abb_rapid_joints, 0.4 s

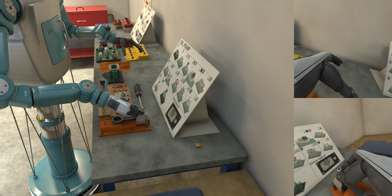R joints 14 49 -40 102 -18 -42 144, 529 -296 73, 66 50 -56, 60 -80 0, 3, tips 15 35 124, 16 60 125, 7 45 63. L joints -8 40 -12 124 5 -42 102, 460 245 132, 52 -63 -57, -77 -64 0, 96, tips 15 12 123, 21 -106 124, 4 -106 125. Torso joints 409. Base. Camera 590 -1082 588, -3 86 -50, 100 3 -1
T_ROB_R: MoveAbsJ [13.8,48.9,-40.0,102.4,-17.8,-41.8,143.6], vmax, fine, tool0;
T_ROB_R: g_MoveTo 3.0;
T_ROB_R: Set_thumb [15.0,34.6,123.8];
T_ROB_R: Set_index [15.5,60.4,125.3];
T_ROB_R: Set_middle [6.9,44.8,63.1];
T_ROB_L: MoveAbsJ [-8.1,40.4,-12.0,123.9,5.5,-41.5,101.6], vmax, fine, tool0;
T_ROB_L: g_MoveTo 96.0;
T_ROB_L: Set_thumb [15.2,12.0,123.1];
T_ROB_L: Set_index [21.2,-105.6,124.2];
T_ROB_L: Set_middle [4.1,-106.2,125.3];
Set_torso [409.1];
Set_base [0.0,0.0,0.0];

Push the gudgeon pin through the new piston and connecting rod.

T_ROB_R: g_MoveTo 8.2;
T_ROB_R: Set_thumb [15.9,30.3,123.9];
T_ROB_R: Set_index [15.6,64.2,125.4];
T_ROB_R: Set_middle [6.8,44.9,63.1];
T_ROB_L: Set_thumb [15.1,11.9,123.1];
Set_base [0.0,-0.2,0.0];
